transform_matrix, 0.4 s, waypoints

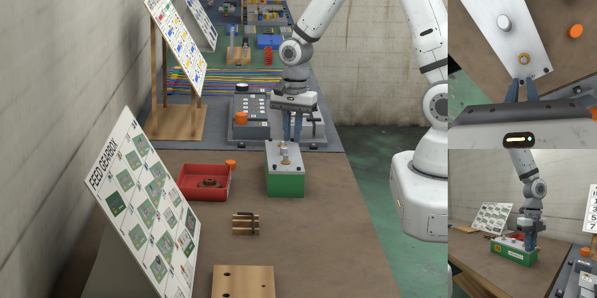R 413 -176 80, 0 0 -100, 95 -32 0, 16. Base. Camera 408 1660 672, 9 -94 -33, -99 -10 1
matrix: 0.323 0.946 0.001 0.413 0.946 -0.323 0.003 -0.176 0.003 0.000 -1.000 0.080; gripper: 0.016
base: 0.000 0.000 0.000

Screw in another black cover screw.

matrix: -0.598 0.802 0.001 0.414 0.802 0.598 -0.002 -0.176 -0.002 0.000 -1.000 0.079
